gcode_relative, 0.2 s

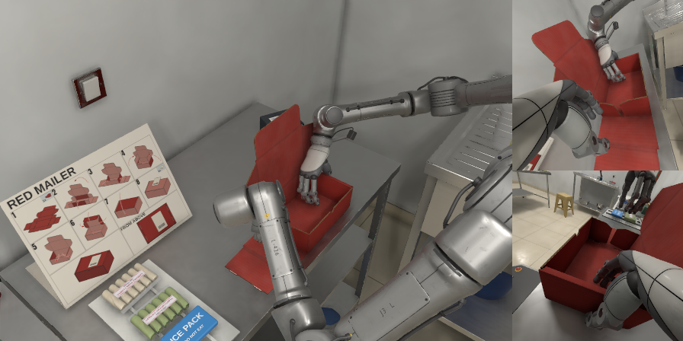R 567 -101 24, -30 -1 -95, 4 100 -3, 55, tips 13 15 134, 25 86 135, 6 86 135, -11 86 131. L 565 199 126, -7 -15 -99, -51 86 -10, 45, tips 14 -20 134, 25 -81 135, 6 -81 136, -11 -82 131. Base. Camera 68 854 1001, 48 -60 -64, -78 -62 1

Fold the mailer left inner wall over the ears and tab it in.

T1 G91 G1 X0.0 Y0.0 Z0.0 A0.0 B0.0 C0.0 S55.2
T2 G91 G1 X3.0 Y-14.3 Z2.6 A0.9 B-7.6 C-3.5 S40.2
T2 M100 (thumb) 0.3 -3.6 -1.0
T2 M100 (middle) 0.0 1.2 -1.0
T2 M100 (ring) 0.0 1.1 0.0
